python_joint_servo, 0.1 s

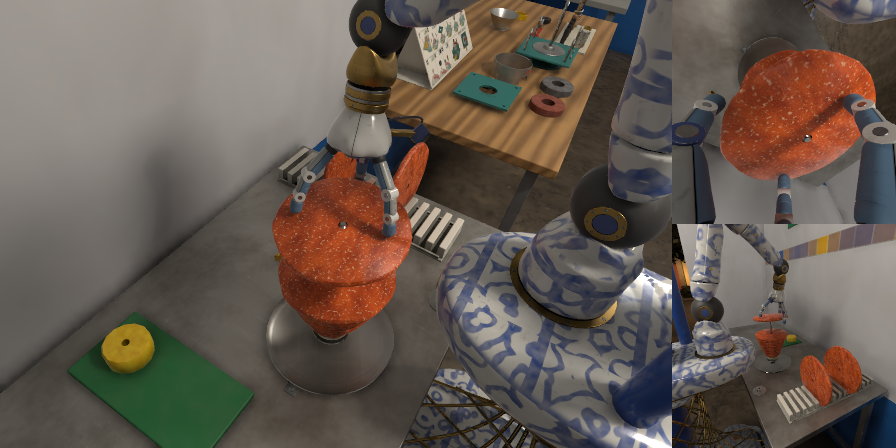R joints 11 7 23 122 14 53 -103, 387 121 324, -6 23 -97, -27 93 24, 142, tips 0 -79 146, 69 40 146, -69 40 147. Torso joints 591. Base. Camera 173 558 767, 33 -62 -71, -85 -53 7
arm.servo_j([0.198, 0.122, 0.405, 2.135, 0.241, 0.925, -1.791])
arm.gripper.move(0.142)
arm.move_thumb(0.000, -0.079, 0.146)
arm.move_index(0.069, 0.040, 0.146)
arm.move_middle(-0.069, 0.040, 0.147)
torso.move(0.591)
base.move(0.000, 0.000, 0.000)

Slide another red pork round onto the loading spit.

arm.servo_j([0.194, 0.126, 0.406, 2.138, 0.233, 0.920, -1.782])
arm.move_index(0.069, 0.039, 0.147)
arm.move_middle(-0.068, 0.040, 0.147)
